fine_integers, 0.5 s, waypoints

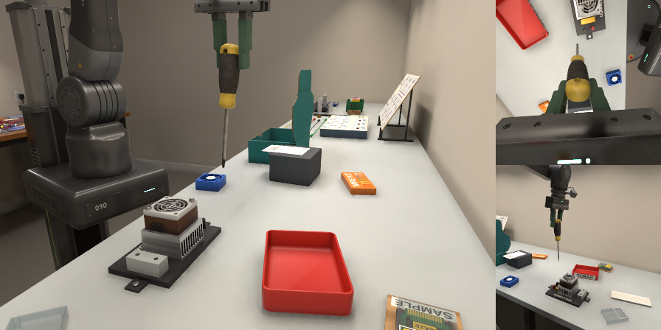R 487 35 1100, -6 6 -100, -98 -19 4, 31. Camera 853 -383 1089, -60 75 -29, 78 63 -1
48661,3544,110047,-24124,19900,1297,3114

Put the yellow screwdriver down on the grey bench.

53646,16306,109125,-13555,27609,289,2206
